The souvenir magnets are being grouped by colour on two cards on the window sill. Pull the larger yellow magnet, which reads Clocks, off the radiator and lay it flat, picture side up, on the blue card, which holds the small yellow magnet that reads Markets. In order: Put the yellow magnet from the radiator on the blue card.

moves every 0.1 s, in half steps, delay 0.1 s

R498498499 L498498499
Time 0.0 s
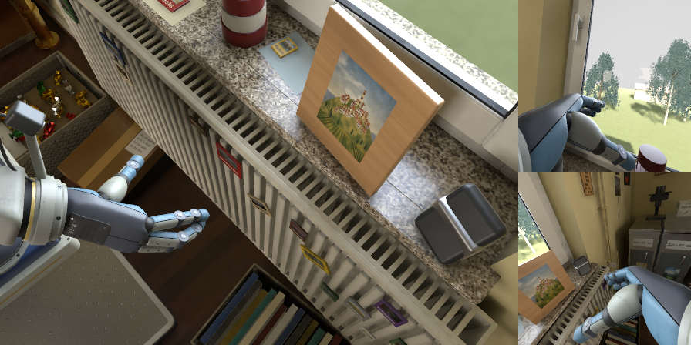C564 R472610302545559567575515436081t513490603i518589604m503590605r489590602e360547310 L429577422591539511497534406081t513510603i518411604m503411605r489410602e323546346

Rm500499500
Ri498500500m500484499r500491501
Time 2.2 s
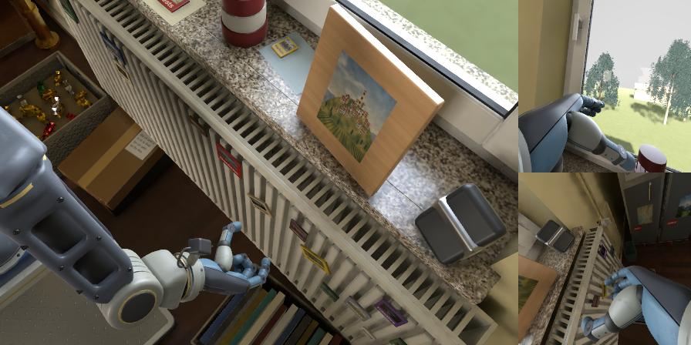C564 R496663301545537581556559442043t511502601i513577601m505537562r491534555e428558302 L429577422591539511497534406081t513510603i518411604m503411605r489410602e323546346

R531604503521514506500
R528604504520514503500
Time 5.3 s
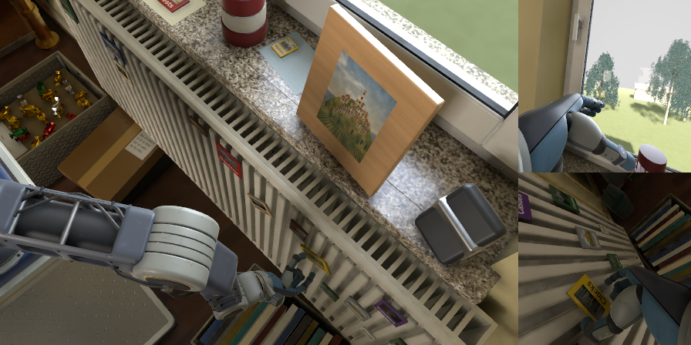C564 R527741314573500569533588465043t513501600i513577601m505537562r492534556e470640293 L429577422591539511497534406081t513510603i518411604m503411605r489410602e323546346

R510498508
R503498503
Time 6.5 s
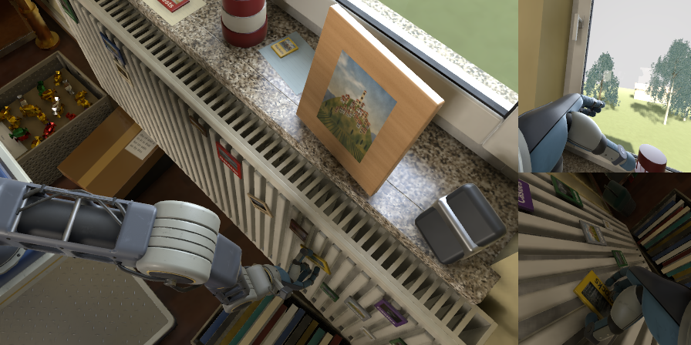C564 R531742316573500569532588466035t513507594i513572595m505537562r492534556e470640296 L429577422591539511497534406081t513510603i518411604m503411605r489410602e323546346

R504498506t500502501i500497500m500500499r500500499
Rt500509499i501489497m500500498r500500498
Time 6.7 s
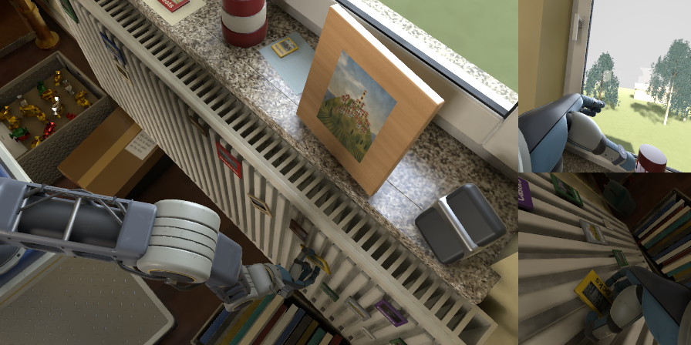C564 R531742317573500568532588466031t513510594i513569595m505537562r492534555e470641296 L429577422591539511497534406081t513510603i518411604m503411605r489410602e323546346

Rt501517497i502484495m500500497r500500498
Rt501519497i502482495
R503496503t501516497i502486496m500500497r500500498
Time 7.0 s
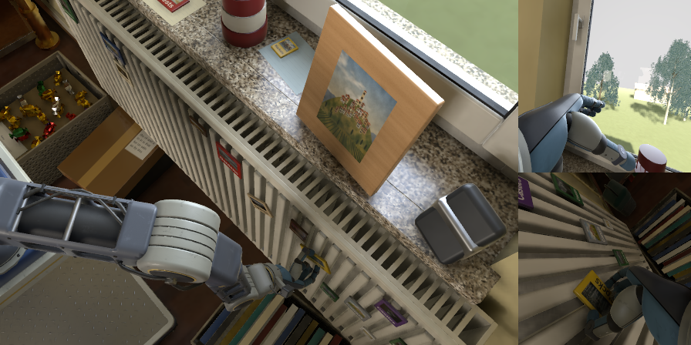C564 R531742317573500568532588466029t513511594i513567594m505537559r492534553e470641296 L429577422591539511497534406081t513510603i518411604m503411605r489410602e323546346

Rt500511498i501491497m500500497r500500498
R504496506t501507499i501494499r500500498
R506496507t500503500i500498500m500500497r500500498
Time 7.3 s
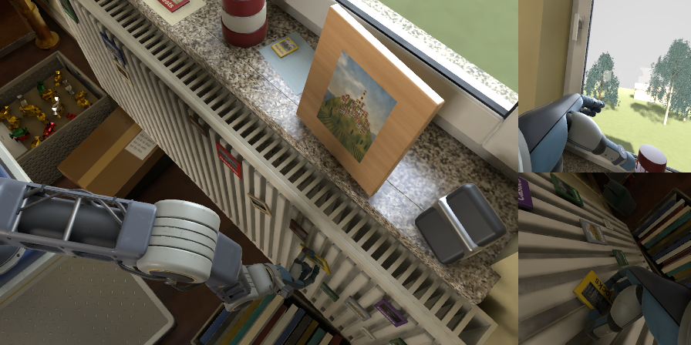C564 R531742317573500568532588466028t513511593i513566593m505537557r492534552e470641296 L429577422591539511497534406081t513510603i518411604m503411605r489410602e323546346

R506496507t500501500i500500501m500500499r500501499
Rm500500501
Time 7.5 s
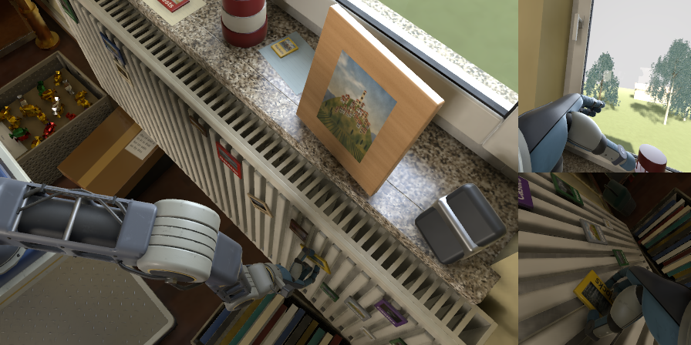C564 R531742317573500568532588466029t513510593i513567593m505537556r492534551e470641296 L429577422591539511497534406081t513510603i518411604m503411605r489410602e323546346

Rt500503501i500498500r500501501
Rt500505499i500497498
R498494499
R491496495t501506499i501495498r500500499
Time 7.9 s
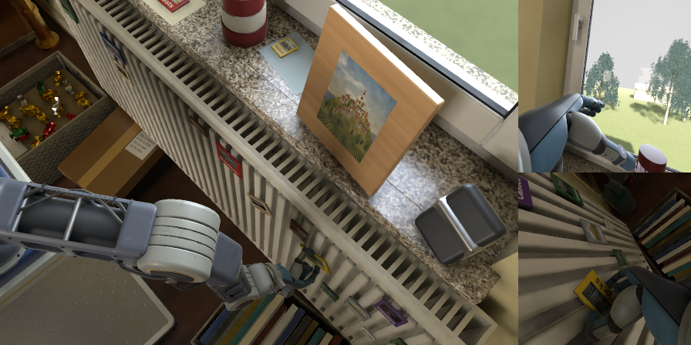C564 R531742317573500568532588466030t513510593i513568593m505537557r492535551e470641296 L429577422591539511497534406081t513510603i518411604m503411605r489410602e323546346

R487496489t501506499i501494498m500500499
R486496486t500504499i500496499
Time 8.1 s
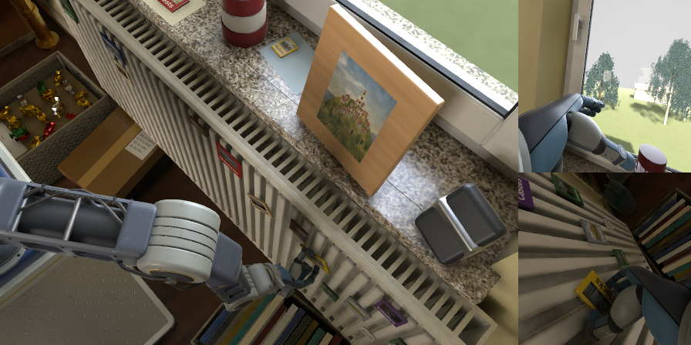C564 R531742317573500569532588466029t513511592i513568592m505537557r492535551e470641296 L429577422591539511497534406081t513510603i518411604m503411605r489410602e323546346

R481498482t500504498i501495498
R476496478499498497500t500505498i501494498
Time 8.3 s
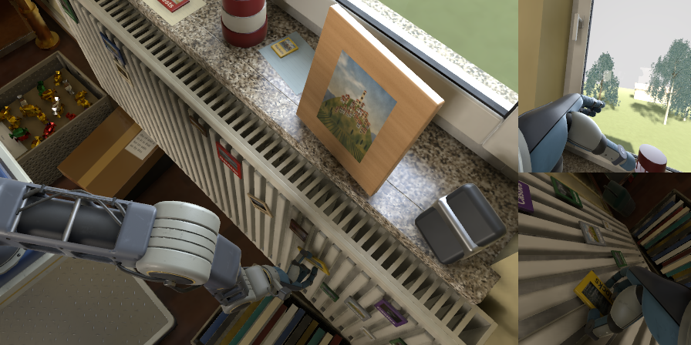C564 R529741316573500569533588466028t513511592i513568592m505537556r492535550e470640295 L429577422591539511497534406081t513510603i518411604m503411605r489410602e323546346

R470486476495490492500t500508498i501492498
R465474479490480486500
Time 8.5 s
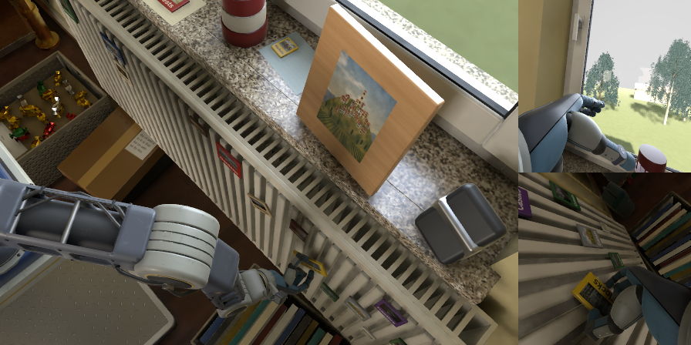C564 R527741313572500569533588466028t513511591i513567592m505537556r492535550e470640294 L429577422591539511497534406081t513510603i518411604m503411605r489410602e323546346

R459458483488474481500t500509498i501491498
R457444488485472477500
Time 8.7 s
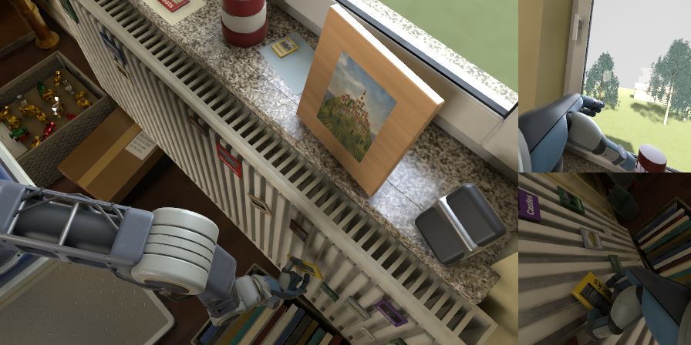C564 R524740312569499572538586465028t513511591i513567592m505537556r492535550e470639292 L429577422591539511497534406081t513510603i518411604m503411605r489410602e323546346

R456434497484474475500t500510498i501489498m500500499r500500499
R457430506482476474500
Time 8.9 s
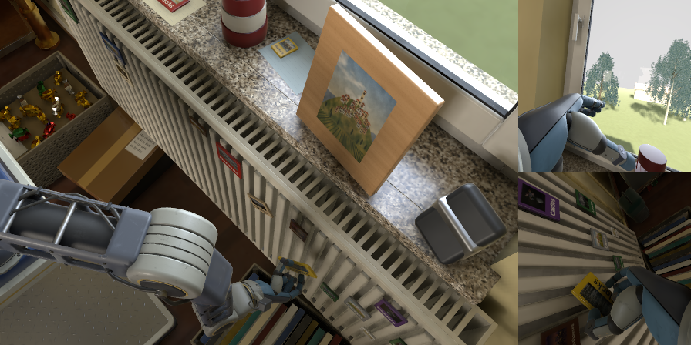C564 R518733310559498581550579465028t513512591i513568592m505537556r492535550e469635291 L429577422591539511497534406081t513510603i518411604m503411605r489410602e323546346

R456428516482476474500t500512497i502487497m500501498r500501498
R456428522482476474500
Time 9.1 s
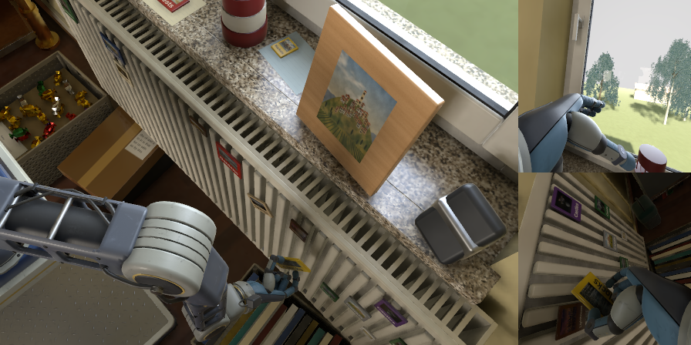C564 R514726311552499586561571465028t513512591i513568592m505537555r492535549e469630291 L429577422591539511497534406081t513510603i518411604m503411605r489410602e323546346

R457426529480478473500
R458426533480480473500t500513497i502486496m500500499
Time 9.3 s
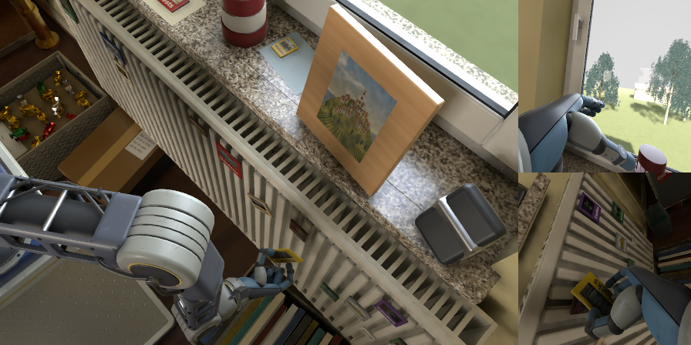C564 R509718313544500590570563466028t514512591i513568592m505538554r492536548e469624293 L429577422591539511497534406081t513510603i518411604m503411605r489410602e323546346

R460428539479480475500
R462430544477480475500
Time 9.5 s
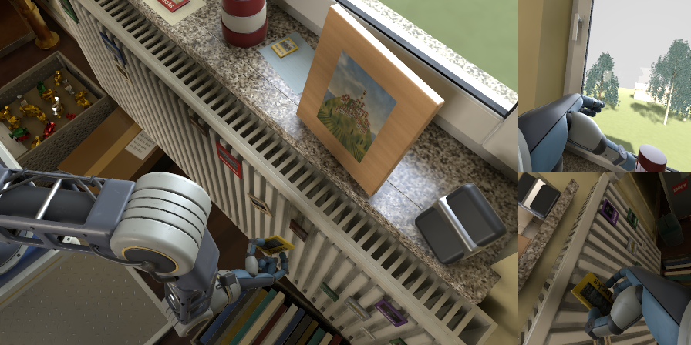C564 R505712316539503592576555466028t514512592i513568592m505538554r492536548e469618296 L429577422591539511497534406081t513510603i518411604m503411605r489410602e323546346

R464430551477480475500
R465432553477482475500
